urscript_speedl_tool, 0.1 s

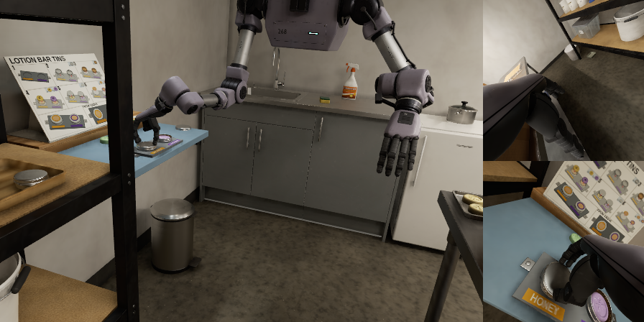R -319 384 1247, -2 100 -1, -95 -2 31, 50, tips 10 14 124, 23 78 126, 5 81 125, -12 41 57, -27 39 53. L 397 286 871, 0 100 0, 48 0 88, 96, tips 15 12 123, 26 -105 124, 5 -106 125, -16 -106 122, -40 -102 103. Base. Camera 424, 2 33 94, 100 -7 0

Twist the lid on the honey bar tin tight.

speedl(in_tool([-0.002, 0.000, 0.009, 0.01, 0.02, -0.40]), a=5) # right
rq_move(160) # right
set_thumb([0.001, -0.079, 0.030]) # right
set_index([0.000, 0.065, 0.020]) # right
set_middle([0.000, 0.057, 0.017]) # right
set_ring([0.000, 0.000, 0.017]) # right
set_little([0.000, 0.000, 0.000]) # right
speedl(in_tool([0.000, 0.000, 0.000, 0.00, 0.00, 0.00]), a=5) # left
rq_move(0) # left
set_thumb([0.000, 0.000, 0.000]) # left
set_index([0.000, 0.000, 0.000]) # left
set_middle([0.000, 0.000, 0.000]) # left
set_ring([0.000, 0.000, 0.000]) # left
set_little([0.000, 0.000, 0.000]) # left
set_base([0.000, 0.000, 0.00])
